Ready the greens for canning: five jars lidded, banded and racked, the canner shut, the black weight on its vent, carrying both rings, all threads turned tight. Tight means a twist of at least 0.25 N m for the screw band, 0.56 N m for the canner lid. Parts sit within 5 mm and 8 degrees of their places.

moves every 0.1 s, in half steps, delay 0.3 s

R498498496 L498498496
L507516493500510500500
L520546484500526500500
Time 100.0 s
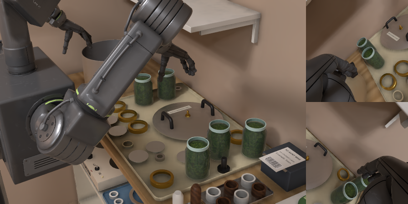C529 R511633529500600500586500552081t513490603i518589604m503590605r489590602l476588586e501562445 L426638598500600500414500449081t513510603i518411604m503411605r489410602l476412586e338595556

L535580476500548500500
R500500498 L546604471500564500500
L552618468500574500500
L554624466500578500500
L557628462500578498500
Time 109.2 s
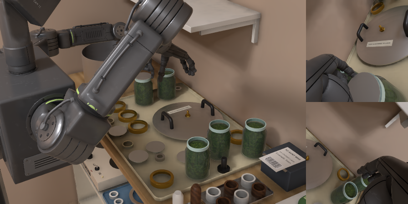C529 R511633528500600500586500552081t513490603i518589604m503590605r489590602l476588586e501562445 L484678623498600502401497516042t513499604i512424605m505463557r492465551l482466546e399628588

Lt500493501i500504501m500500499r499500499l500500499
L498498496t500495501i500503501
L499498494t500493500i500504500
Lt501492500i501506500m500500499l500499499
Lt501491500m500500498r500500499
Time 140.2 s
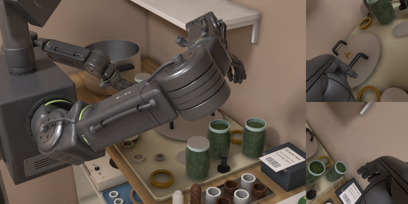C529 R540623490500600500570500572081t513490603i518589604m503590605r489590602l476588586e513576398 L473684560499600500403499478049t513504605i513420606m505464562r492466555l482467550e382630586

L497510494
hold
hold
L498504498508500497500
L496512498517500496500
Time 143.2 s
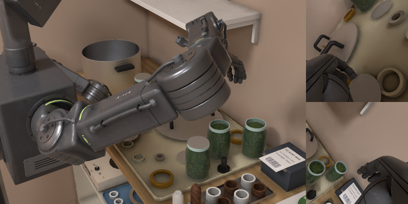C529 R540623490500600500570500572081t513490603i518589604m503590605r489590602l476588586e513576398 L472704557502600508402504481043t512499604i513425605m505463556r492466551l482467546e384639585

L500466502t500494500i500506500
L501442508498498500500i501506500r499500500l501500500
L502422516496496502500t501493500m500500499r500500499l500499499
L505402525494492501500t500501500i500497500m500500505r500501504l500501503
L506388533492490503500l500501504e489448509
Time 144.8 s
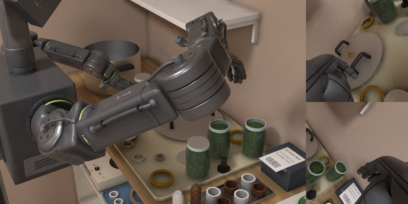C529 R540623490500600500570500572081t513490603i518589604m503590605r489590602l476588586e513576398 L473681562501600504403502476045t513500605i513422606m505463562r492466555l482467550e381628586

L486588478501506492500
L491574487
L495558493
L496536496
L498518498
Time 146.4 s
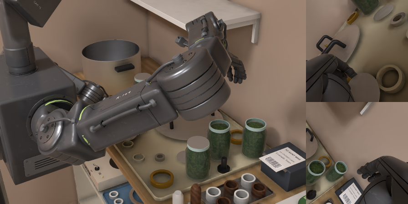C529 R540623490500600500570500572081t513490603i518589604m503590605r489590602l476588586e513576398 L470704557508600505402509481045t513500606i513422607m505463562r492466555l482467550e381637584

Lt500496500i500503500
hold
Lt500499500i500501500
Lt500495501i500505501m500500498r500500498l500500499
Lm500500497l500500498
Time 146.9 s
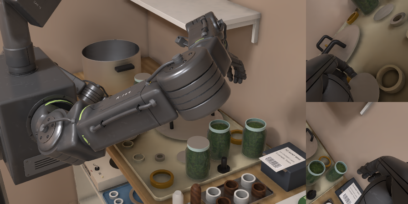C529 R540623490500600500570500572081t513490603i518589604m503590605r489590602l476588586e513576398 L470704557508600505402509481042t513498605i513422606m505463563r492466556l483467550e381637584

Lt500494500r500500497
Lt500494500i500505500m500500497l500500498
Lm500500497r500500498l500500498
Lr500500498
Lm500500498r500500498l500499498
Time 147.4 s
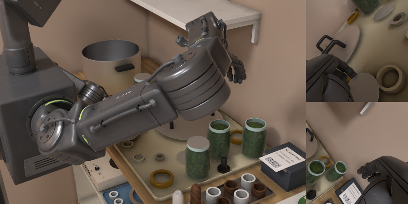C529 R540623490500600500570500572081t513490603i518589604m503590605r489590602l476588586e513576398 L470704557508600505402509481041t513497605i513423606m505463560r492466553l482467548e381637584

hold
L498492498
L500480500m500500499r500499499
L502458504500500502500
L503436508498498504500
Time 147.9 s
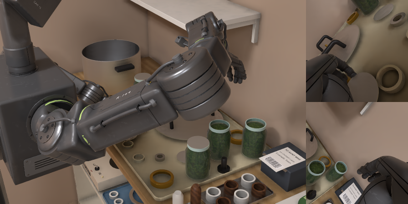C529 R540623490500600500570500572081t513490603i518589604m503590605r489590602l476588586e513576398 L470704557508600505402509481041t513497605i512423605m505463557r492466551l482466545e381637584

L506414517497496506500
L509394525495492507500
L512380532495490507500
L512374534493490509500
L513378530495492507500
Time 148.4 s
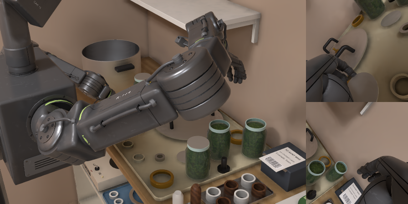C529 R540623490500600500570500572081t513490603i518589604m503590605r489590602l476588586e513576398 L471691560506600504402506479041t513497605i512423605m505463556r492465550l482466545e379632585

L509390525495494507500
L506416517e509474505
L503448508e510482503
hold
L500492500500498500500
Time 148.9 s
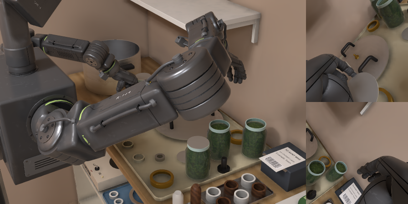C529 R540623490500600500570500572081t513490603i518589604m503590605r489590602l476588586e513576398 L474669566500600500404500473041t513497605i512423605m505463556r492465550l482466545e380624587

hold
hold
L498500498500500500500
B500500499
B502499490
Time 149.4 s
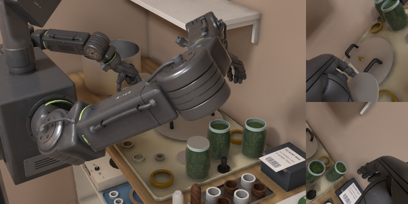C529 R540623490500600500570500572081t513490603i518589604m503590605r489590602l476588586e513576398 L474666567500600500404500472041t513497605i512423605m505463556r492465550l482466545e380623587

B504496473
B507494455
B509492442
B511492437
B510492439
B508493448
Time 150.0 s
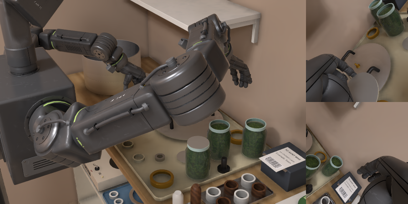C529 R545623478500600500576500565081t513490603i518589604m503590605r489590602l476588586e509576386 L486666560500600500402500482041t513497605i512423605m505463556r492465550l482466545e399623589

B505495464
B503498483
hold
hold
hold
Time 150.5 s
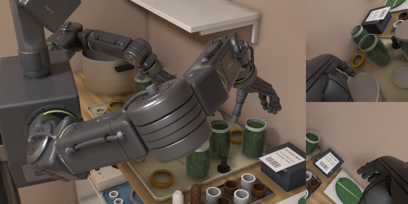C529 R552623451500600501586500550081t513490603i518589604m503590605r489590602l476588586e500576370 L509666543500600500400500500041t513497605i512423605m505463556r492465550l482466545e424623588

hold
hold
hold
hold
hold
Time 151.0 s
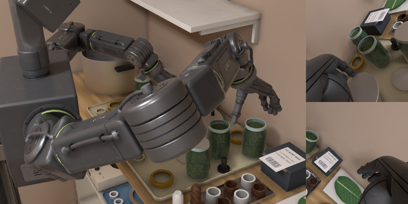C529 R552623452500600500586500550081t513490603i518589604m503590605r489590602l476588586e501576370 L509666543500600500400500500041t513497605i512423605m505463556r492465550l482466545e424623588

L521500490
L549500482
L578500469500502500500
L595500463
L604498458
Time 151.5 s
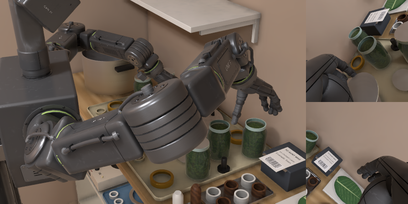C529 R552623452500600500586500550081t513490603i518589604m503590605r489590602l476588586e501576370 L510666543500600500400500500041t513497605i512423605m505463556r492465550l482466545e428624588

L608498458500502498500
L608498458
L603498460
L593498463e590506454
L578498469500502498500
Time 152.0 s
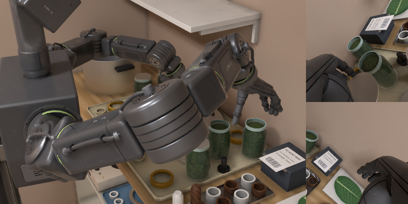C529 R552623452500600500586500550081t513490603i518589604m503590605r489590602l476588586e501576370 L530666536499600500400499501041t513497605i512423605m505463556r492465550l482466545e450630582

L551500478
L525498489
hold
hold
hold
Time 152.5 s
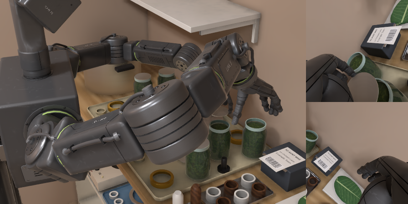C529 R552623451500600500586500550081t513490603i518589604m503590605r489590602l476588586e501576370 L547666529499600500400499502041t513497605i512423605m505463556r492465550l482466545e463631575

L498500500
hold
hold
L498500500
hold
hold
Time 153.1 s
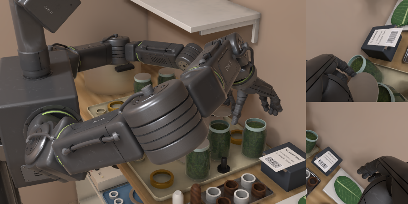C529 R552623451500600500586500550081t513490603i518589604m503590605r489590602l476588586e501576370 L547666529500600500400500502041t513497605i512423605m505463556r492465550l482466545e463631575

L496516500
L494532499502498500500
L494548499
L496550500
L496548498
L496538500
L496524500
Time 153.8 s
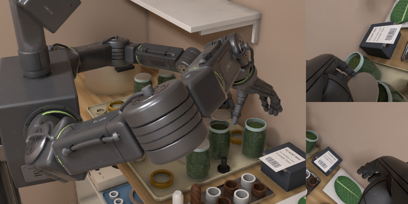C529 R552623451500600500586500550081t513490603i518589604m503590605r489590602l476588586e501576370 L547672529500600500400500501041t513497605i512423605m505463556r492465550l482466545e462634574

L498510500
hold
hold
L498500500500504500500t500496500
L498500500500508500500t500499500i500502500
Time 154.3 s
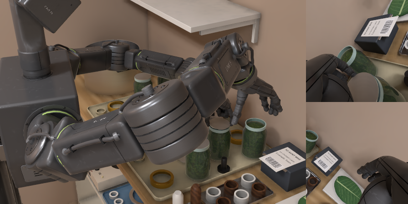C529 R552623451500600500586500550081t513490603i518589604m503590605r489590602l476588586e501576370 L547678529500600501400500501041t513497605i512423605m505463556r492465550l482466545e462636574

Lt500501500i500499500
L496496500t500501500i500498500
L492478497500498500500t500502500i500498500
L481460494500494500500t500502500i500498500
L453452488t500506500i500495500m500500501r500500501l500500501
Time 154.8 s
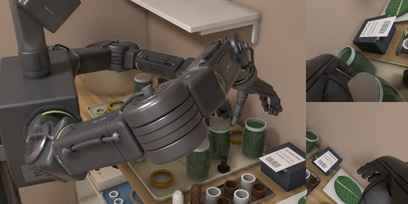C529 R552623452500600500586500550081t513490603i518589604m503590605r489590602l476588586e501576370 L547678529500600501400500505043t513498605i512421605m505463556r492465550l482466545e462636574

L422458483t500506500m500500504r500501502l500501502e462478528
L394478477500498500500t500505500m500500505r500501504
L382502476l500501502
L389540481t500501500m500500503
L409574487r500500502l500500501
